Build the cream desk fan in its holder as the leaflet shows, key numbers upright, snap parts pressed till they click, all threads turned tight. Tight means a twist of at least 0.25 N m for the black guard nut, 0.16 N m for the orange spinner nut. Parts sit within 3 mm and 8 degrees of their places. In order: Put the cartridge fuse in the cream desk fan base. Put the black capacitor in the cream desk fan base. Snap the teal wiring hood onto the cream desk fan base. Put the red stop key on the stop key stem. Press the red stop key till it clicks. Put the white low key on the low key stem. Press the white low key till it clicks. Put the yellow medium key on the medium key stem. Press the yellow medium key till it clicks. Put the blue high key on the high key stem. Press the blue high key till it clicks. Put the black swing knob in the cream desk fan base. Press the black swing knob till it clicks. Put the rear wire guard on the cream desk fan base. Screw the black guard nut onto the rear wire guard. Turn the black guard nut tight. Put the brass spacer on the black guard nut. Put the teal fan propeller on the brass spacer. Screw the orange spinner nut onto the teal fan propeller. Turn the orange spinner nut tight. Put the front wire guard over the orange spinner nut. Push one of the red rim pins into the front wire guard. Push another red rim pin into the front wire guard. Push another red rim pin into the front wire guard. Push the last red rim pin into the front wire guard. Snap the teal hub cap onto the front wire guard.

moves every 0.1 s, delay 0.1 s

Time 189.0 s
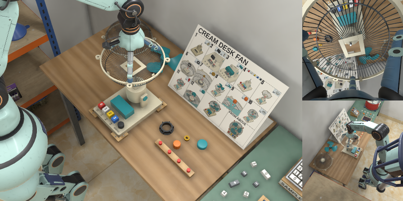C555 R480730455500600500504500600142t500397630i590553635m410553635e412621427

R500528500i514506479m487506479
R499515500t500488491i514506479m487506479
R499507500i514506479m487506479
R500504500i514506479m487506479
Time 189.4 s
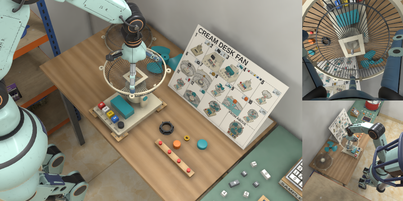C555 R480742454500600500504500600142t500396630i590552635m410553635e418624429

Rt500489491i514506479m487506479
R500500501t500489492i514506479m487507479
Rt500490492i513506479m487507479
Ri513506479m486506479
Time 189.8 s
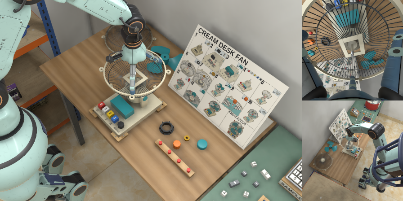C555 R480743455500600500504500600142t500396630i590552635m410552635e418625429

Rt500490492i513506479m486506479
Ri513506479m486506479
Rt500491493i513506479m486506479
Ri514506479m486506479
R500500499i514506479m486506479
R500503499t500492493i514506479m486506479
R501506499t500492494i514506479m486506479
R501509499i514505479m486505479
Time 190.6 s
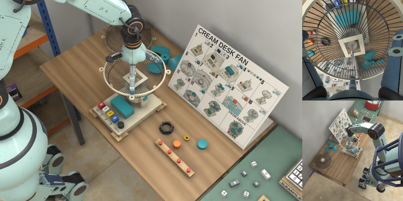C555 R480744454500600500504500600142t500396631i590552635m410553635e419625429

R500510499i514505479m486505479
R500510499t500493494i514505479m486505479
R500509499i514505479m486505479
R500506500i514505479m486505479
